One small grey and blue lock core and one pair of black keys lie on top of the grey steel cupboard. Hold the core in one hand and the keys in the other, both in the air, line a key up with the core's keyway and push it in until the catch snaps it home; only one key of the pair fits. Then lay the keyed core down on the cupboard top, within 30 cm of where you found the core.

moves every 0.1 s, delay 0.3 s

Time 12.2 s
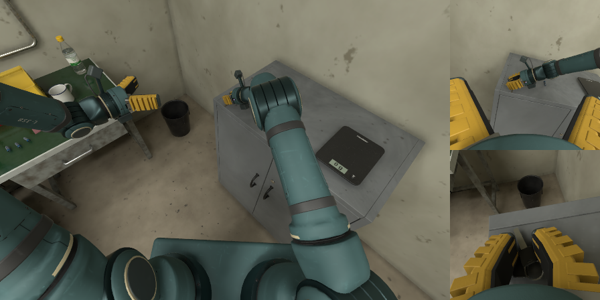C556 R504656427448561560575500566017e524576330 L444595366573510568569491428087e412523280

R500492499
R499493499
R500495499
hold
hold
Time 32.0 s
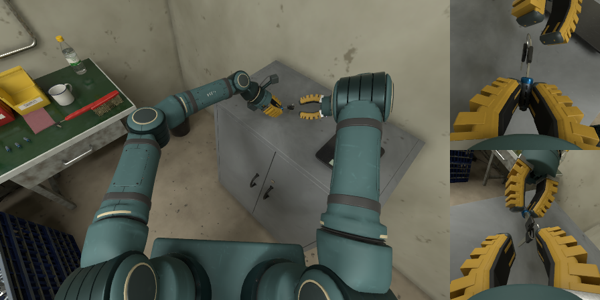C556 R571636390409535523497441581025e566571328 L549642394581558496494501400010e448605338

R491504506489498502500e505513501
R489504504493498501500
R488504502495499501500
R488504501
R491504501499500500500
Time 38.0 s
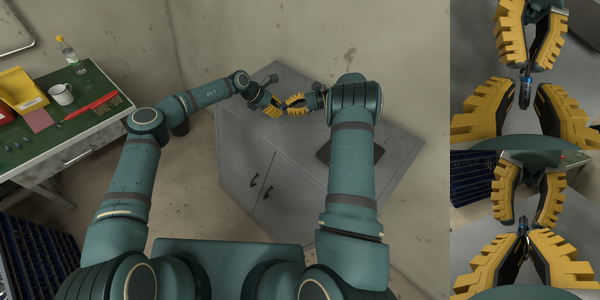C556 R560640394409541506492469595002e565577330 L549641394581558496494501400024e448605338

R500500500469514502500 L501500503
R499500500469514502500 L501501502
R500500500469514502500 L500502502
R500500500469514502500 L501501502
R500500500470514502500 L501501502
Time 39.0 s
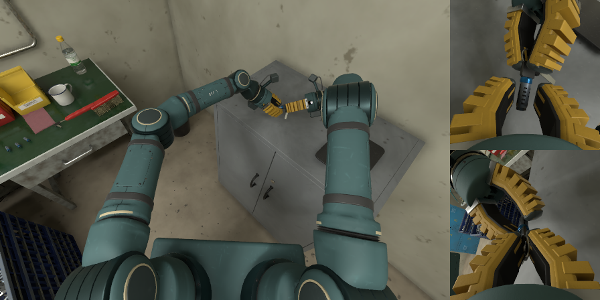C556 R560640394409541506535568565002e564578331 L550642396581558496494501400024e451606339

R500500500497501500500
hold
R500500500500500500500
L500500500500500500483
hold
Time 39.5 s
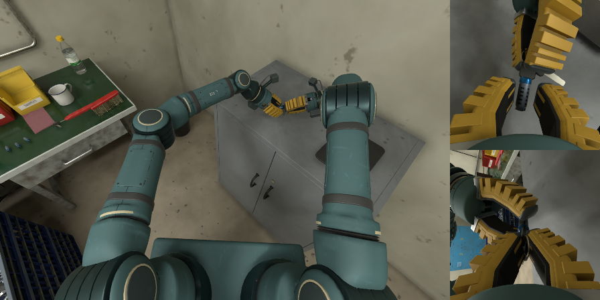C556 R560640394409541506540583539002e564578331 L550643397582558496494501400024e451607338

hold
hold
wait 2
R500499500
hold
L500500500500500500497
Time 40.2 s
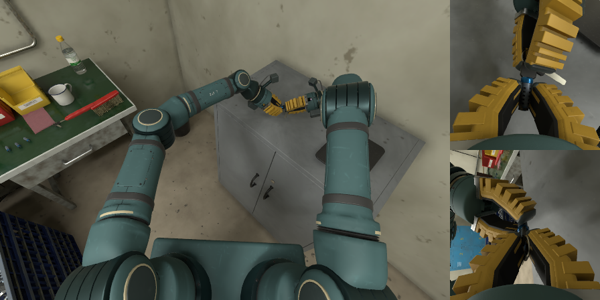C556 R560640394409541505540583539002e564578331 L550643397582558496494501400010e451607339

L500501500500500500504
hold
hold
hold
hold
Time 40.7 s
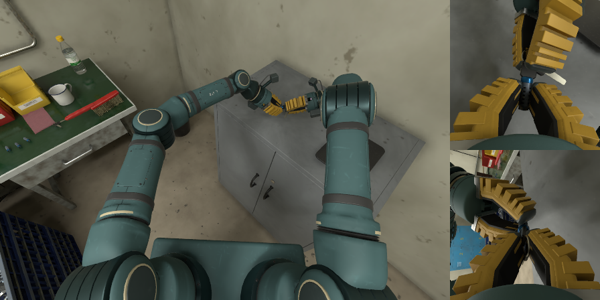C556 R560640394409541505540583539002e564578331 L550643397582558496494501400009e451607339

hold
R500500500500500500520
hold
hold
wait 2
L500499500
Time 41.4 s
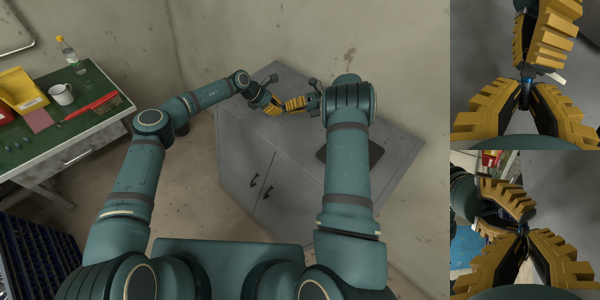C556 R560640394409541505540583539004e564578331 L550643397582558496494501400010e451607338

hold
hold
R502499500
R504498500
R509496499
R514493498
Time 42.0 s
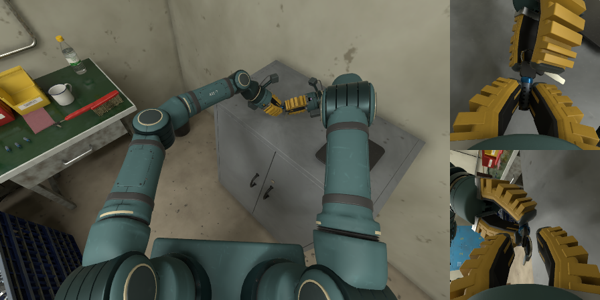C556 R560640394409541505540583539028e564578331 L550643397582558496494501400010e451607339

R519488495500500500507
R522482491e515487493 L500500500500500501500
R524476487500500500512e519479489 L500501501500500503500
R524472482e520473486 L501502502500499506500
R522471481e517472484 L502504503500499509500
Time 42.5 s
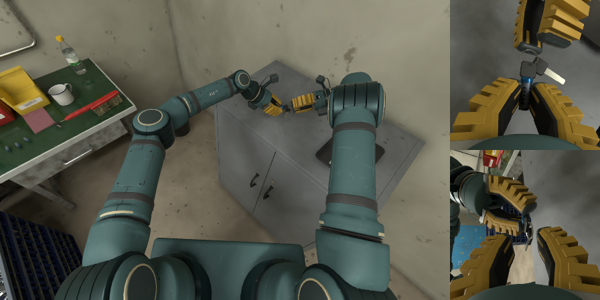C556 R567636393409541505540583539028e567577330 L550643397581558496494501400010e451607338

R519473482e516475484 L501505505500498513500
R515479486 L502506507500497516500
R511486490 L502507508500496518500
R506492494 L502508507500496519500
L501508507500497518500
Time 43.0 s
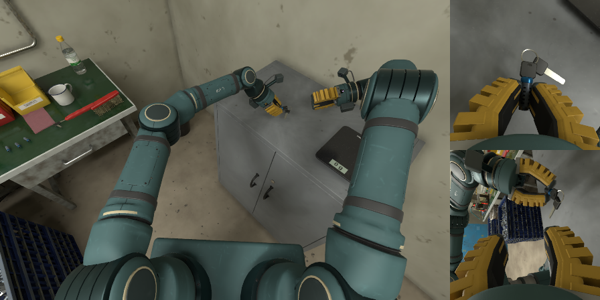C556 R578622384409541506540583539041e576564323 L550645398571570497496500400010e456602339

L501509506500497517500
R500500500 L501511505500497515500
L501512503500498511500
L500511501500499507500
L500510500500499504500
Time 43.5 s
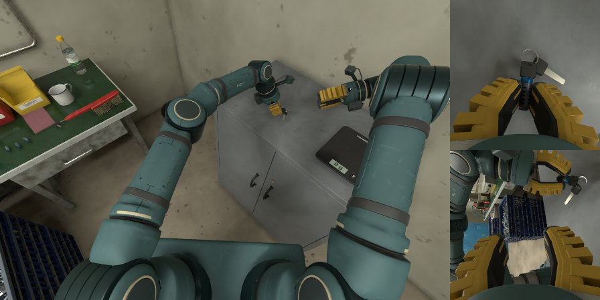C556 R580619382409541505540583539041e578561320 L551649402546589500502499400010e474596337

L500509500
L500508500500500501500
L500507500
L500505500
L500503500
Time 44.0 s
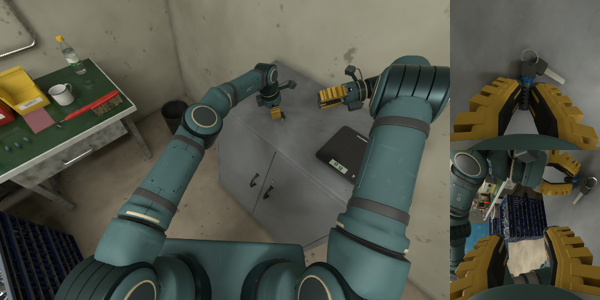C556 R580619382409541505540583539041e578561320 L551655402537593501505499400010e483599334

L500503500
hold
hold
hold
L500501500500500500510
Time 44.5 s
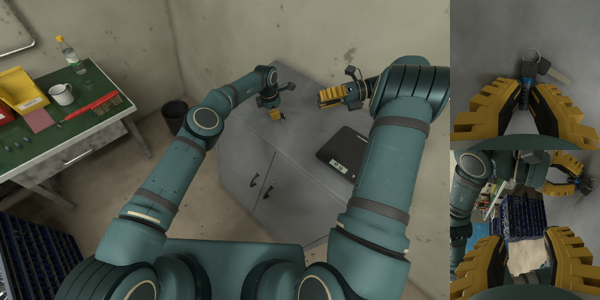C556 R580619382409541505540583539041e578561320 L551656403537593501504499400010e484600334

hold
L500501500500500500505
hold
hold
hold
L501500500500500500507
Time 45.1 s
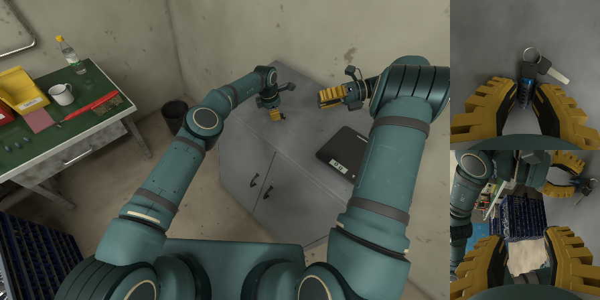C556 R580619382409541505540583539041e578561320 L551656403537593501504499400019e484600334

hold
hold
hold
hold
hold
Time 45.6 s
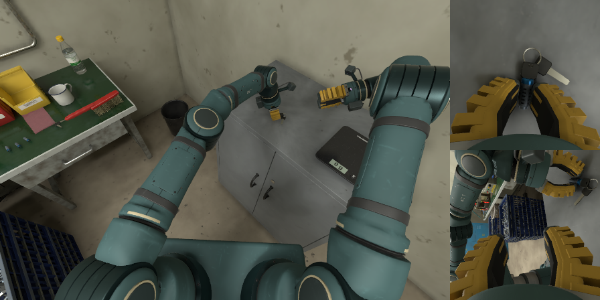C556 R580619382409541505540583539041e578561320 L551656403537593501504499400014e484600334

L499498500500500500511
L499495500
L499490499500500500504
L499485498
L497478495500500500506
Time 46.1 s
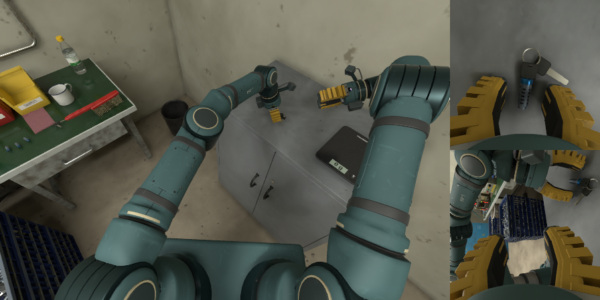C556 R580619382409541505540583539041e578561320 L551656402537593501504499400040e484600334

L494471491501500499500
L490467485501500498507
L486464479500500498500e459462504
L485465476500500498500
L486469477500500498500
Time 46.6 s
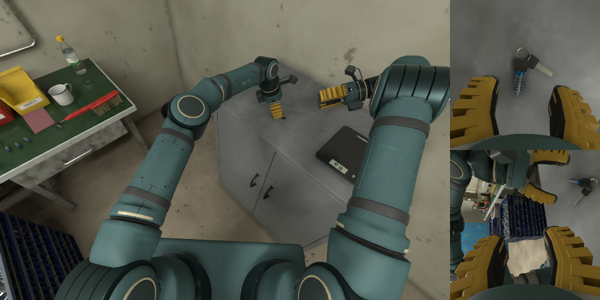C556 R580619382409541505540583539041e578561320 L549645400538592502504500400059e476592336

L489476481499500498500
L492484488499500498500
L496490493
hold
L500499499
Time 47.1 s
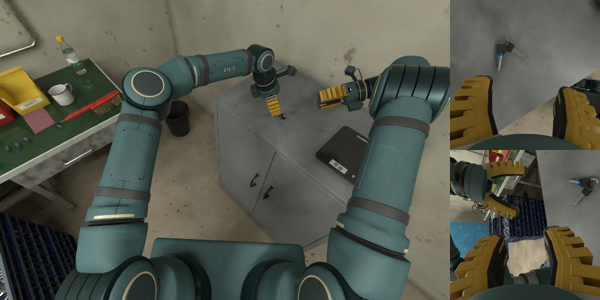C556 R580619382409541505540583539041e578561320 L543630389541591503505501400062e457576336

hold
hold
hold
hold
hold
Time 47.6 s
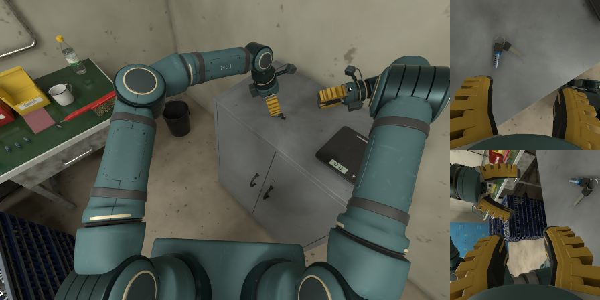C556 R580620382409541505540583539041e578561320 L542628387542591502505500400062e454574336

hold
hold
hold
hold
hold
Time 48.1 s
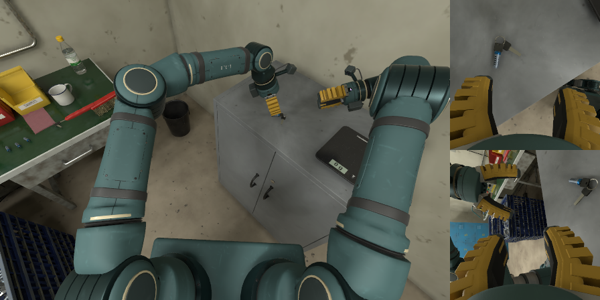C556 R580619382409541505540583539041e578561320 L542628388542591502505500400062e454574336

done
